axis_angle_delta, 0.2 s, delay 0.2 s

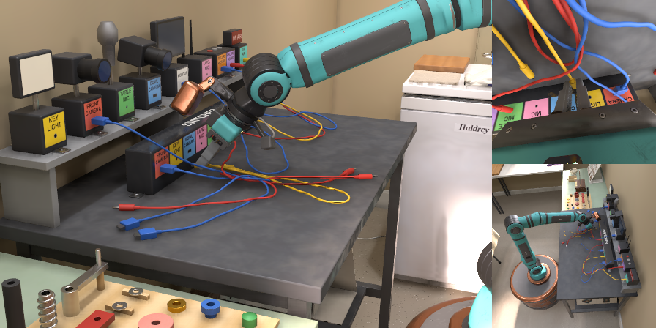R 713 209 38, 59 3 -81, -4 100 0, 11. Camera 211 1380 463, 31 -89 -32, -94 -33 1

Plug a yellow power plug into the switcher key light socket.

position: 0.0 0.5 0.7; rotation: -0.09 -0.13 -0.99 3.0; gripper: 0.0
